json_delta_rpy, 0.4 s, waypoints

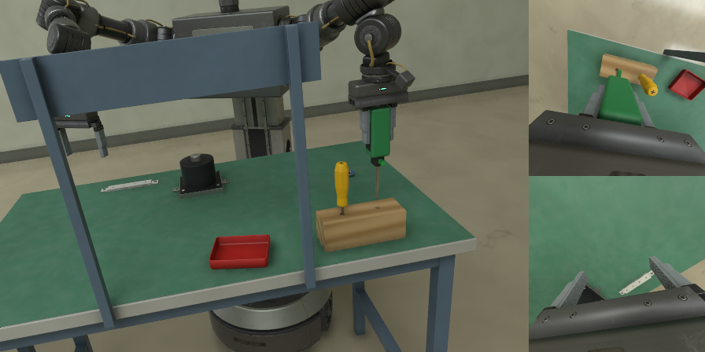R 594 -237 201, 0 0 -100, 0 -100 0, 110. L 565 523 245, 0 0 -100, 48 -88 0, 42. Base. Camera 1483 615 575, -85 -33 -41, -32 94 -10

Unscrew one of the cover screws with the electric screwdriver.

{"right": {"position": {"x": 0.0, "y": 0.4, "z": 0.2}}, "left": {"position": {"x": 0.5, "y": 0.2, "z": 6.3}, "rotation": {"roll": 0.0, "pitch": 0.1, "yaw": 0.0}, "grip": 0.27}, "base": {"forward": 0.1, "left": 0.0, "turn_left": 0.0}}
